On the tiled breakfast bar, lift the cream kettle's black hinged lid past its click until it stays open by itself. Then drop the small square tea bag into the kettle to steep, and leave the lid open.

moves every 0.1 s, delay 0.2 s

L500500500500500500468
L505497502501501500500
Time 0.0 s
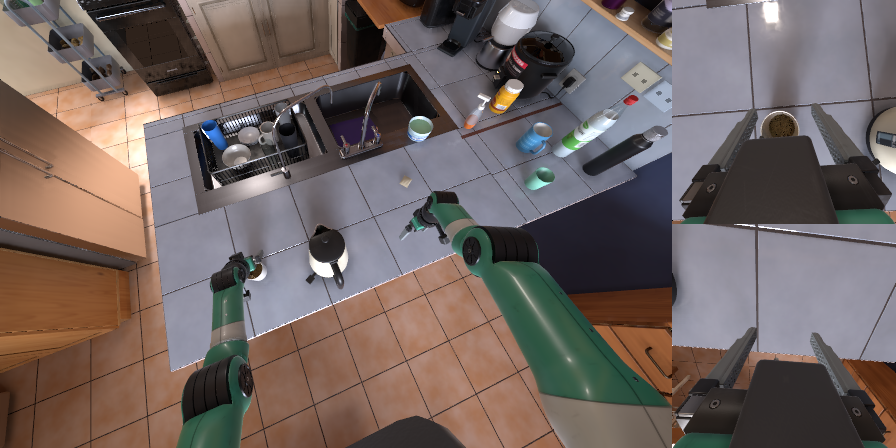C569 R572697316500600500593500537080e569593272 L424696294482588545593500537080e454610219

L514493504503502501500
L527487506506503501500
L538481506509504502500
L547474505511505502500
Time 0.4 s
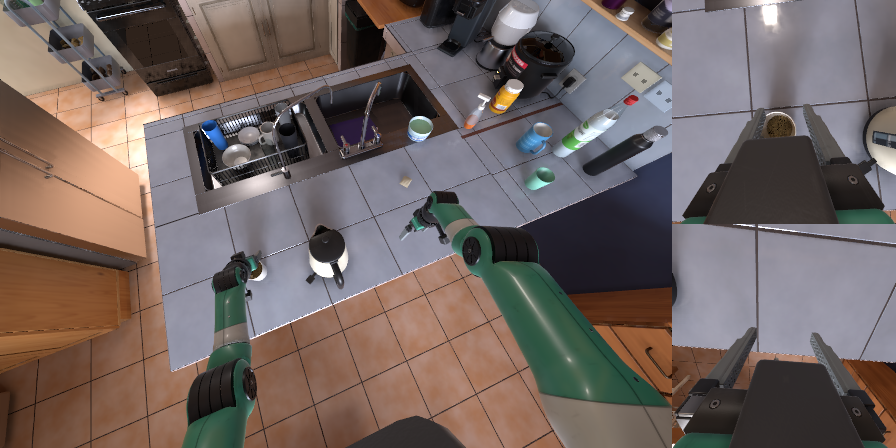C569 R571697316500600500593500537080e569593272 L428695295482586547594500535048e457614215

L553468503512506503500
L556464502513507503500
L557461501513507503500
L557461500513507502500
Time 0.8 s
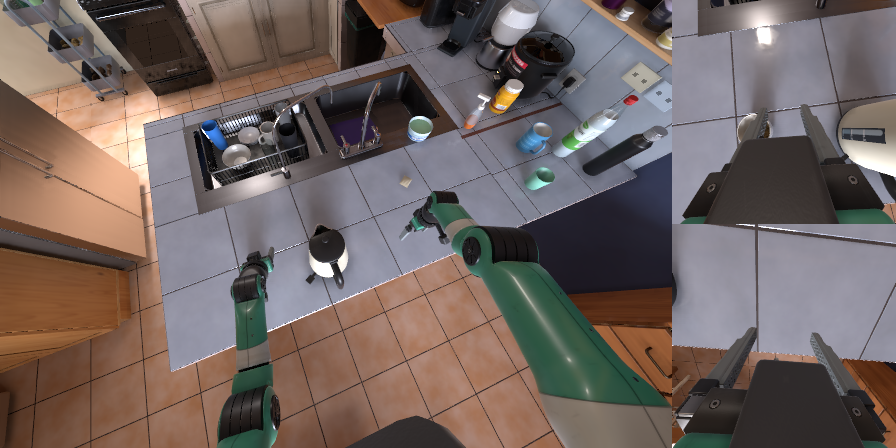C569 R571697316500600500593500537080e569593272 L442686297483580557595499530048e464621206

L558461499513507502500
L559465497512507502500
L562470497511507502500
L563477497509507502500
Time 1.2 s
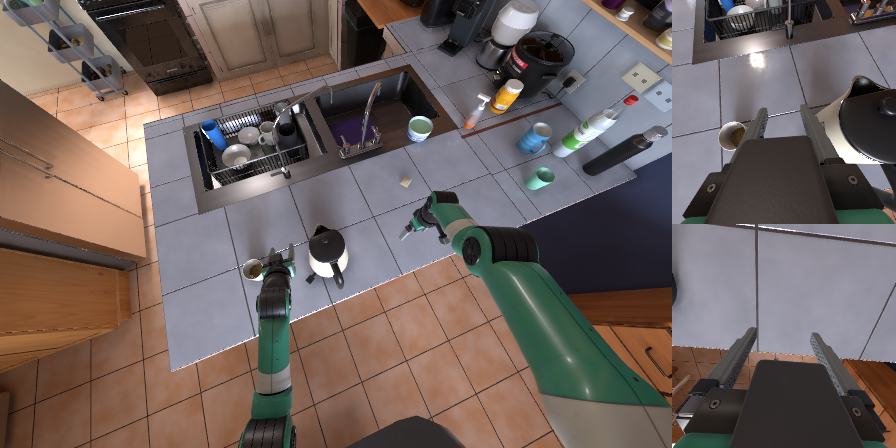C569 R571697316500600500593500537080e569593272 L460673297485571569597498523048e471626194

L564483498507507502500
L559489500506506502500
L553494503504505502500
L538497504503504501500
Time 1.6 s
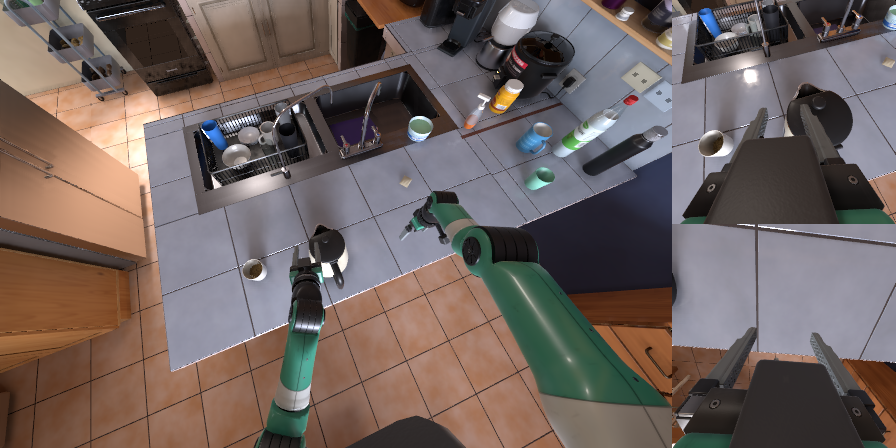C569 R572697316500600500593500537080e569593272 L484665296489562577599499514048e477628188

L522498503
hold
hold
hold
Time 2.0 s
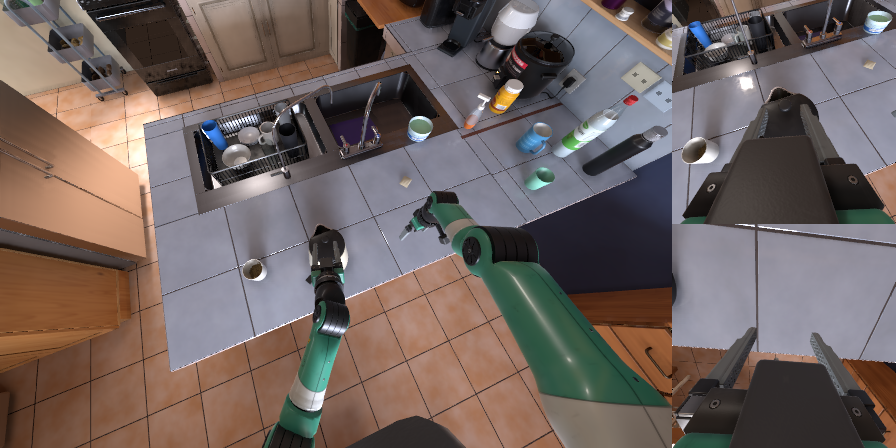C569 R571697316500600500593500537080e569593272 L493665296491560579599500511048e479627190

hold
L499506503500500501496
L499511508500499501492
L498516514
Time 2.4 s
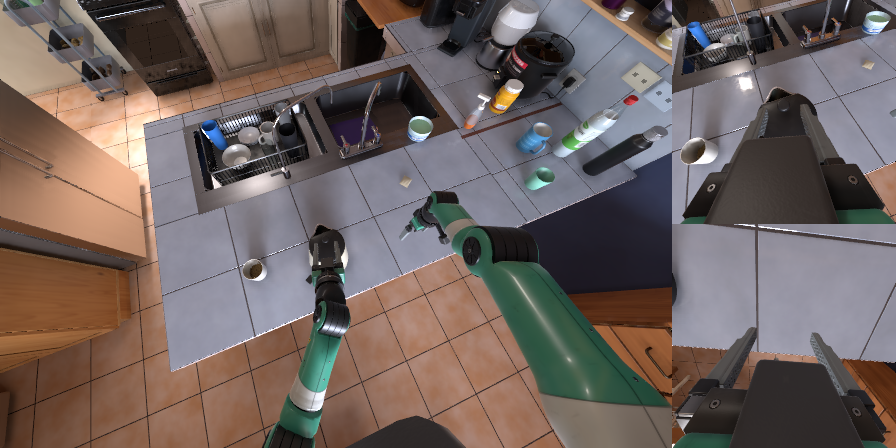C569 R571697316500600500593500537080e569593272 L493665297492560579599500511048e480627190

L498517517500499500490
L498516516
L498512513
L499507508
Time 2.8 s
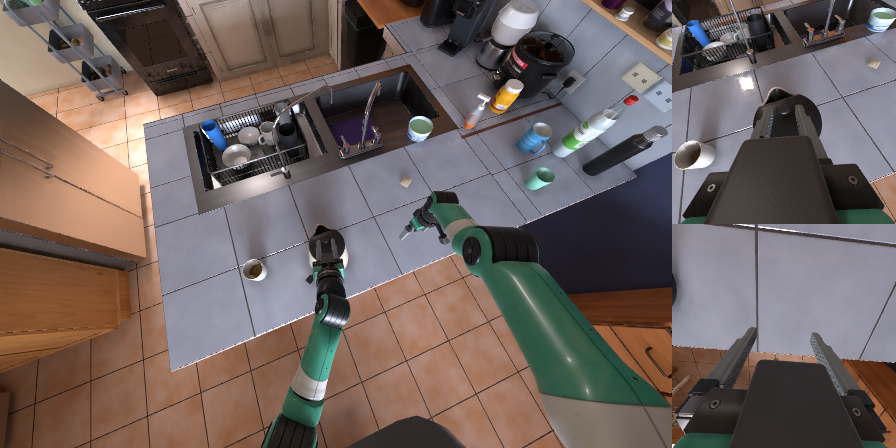C569 R571697316500600500593500537080e569593272 L493670301490560579599500512033e481626193

hold
hold
L500500500500500500485
hold
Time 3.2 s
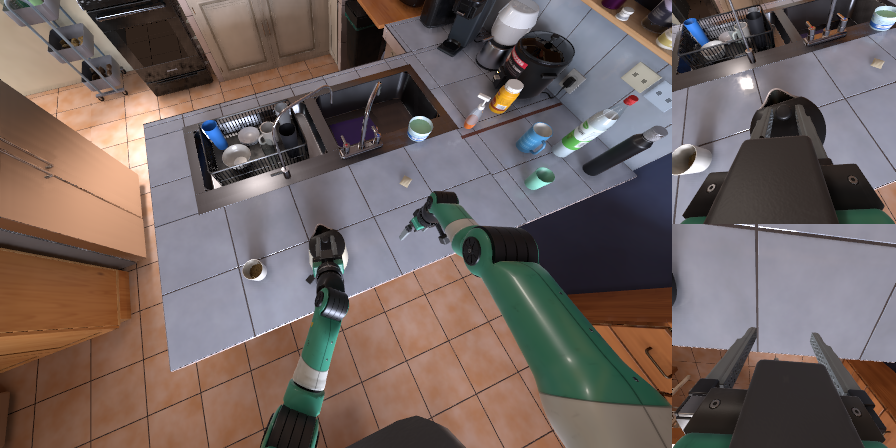C569 R571697316500600500593500537080e569593272 L492672304490560579599500512033e481625197

hold
hold
L501499500
L501495498502500500500
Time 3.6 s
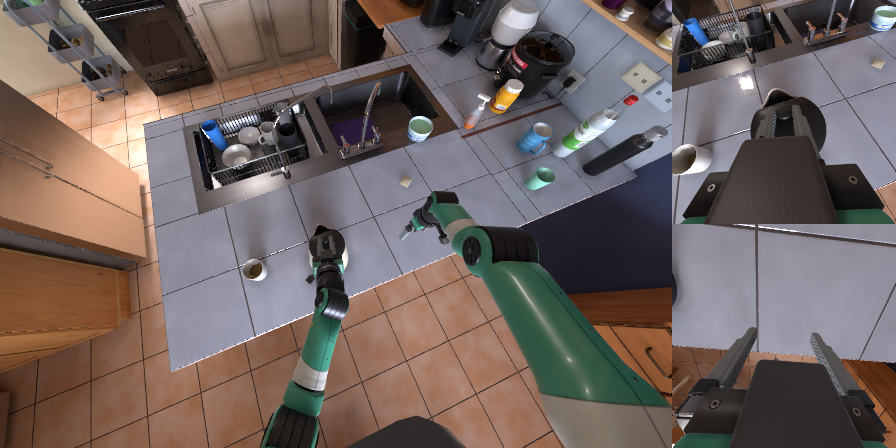C569 R571697316500600500593500537080e569593272 L492672304490560579599500512023e481625197

L502490496504500500494
L504483492507501501500
L506479488509501500500
L508476483510501501500
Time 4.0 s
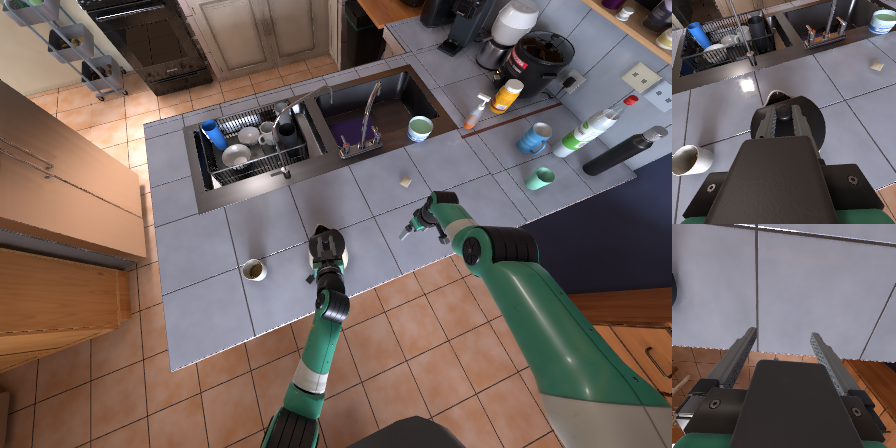C569 R571697316500600500593500537080e569593272 L493670303489558581599501512023e481625196

L510476477512500500500
L512479472512500501500
L513483469513501501500
L514489468512501501500
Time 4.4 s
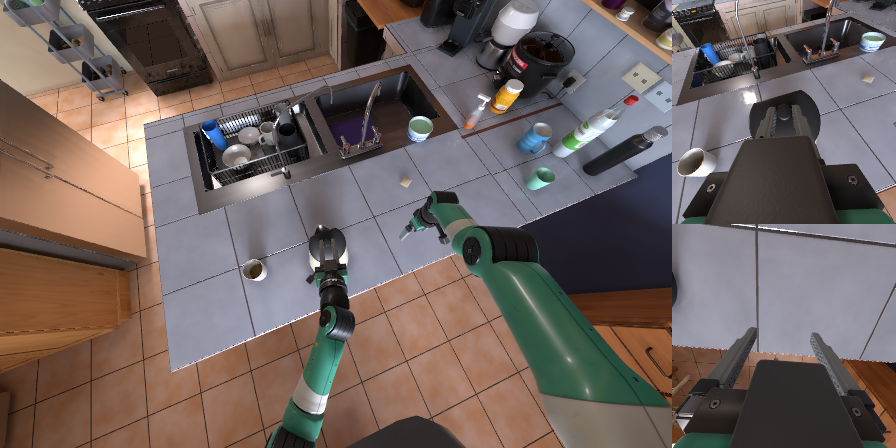C569 R571697316500600500593500537080e569593272 L495661296488545588599501513023e479628185

L513494469511501501500
L512499474508501500500
L509502480506501500521
L506502488
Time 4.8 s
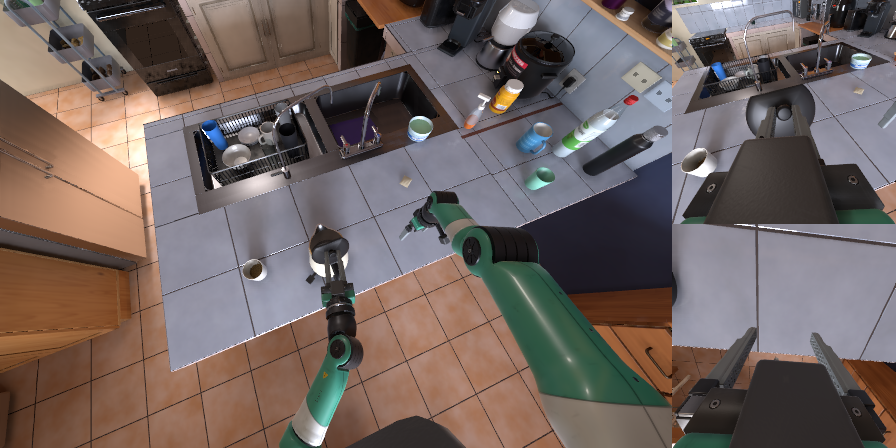C569 R571697316500600500593500537080e569593272 L499658287488533593599501512023e477630178

L504502494502500500500
hold
L500501500500500500500
hold
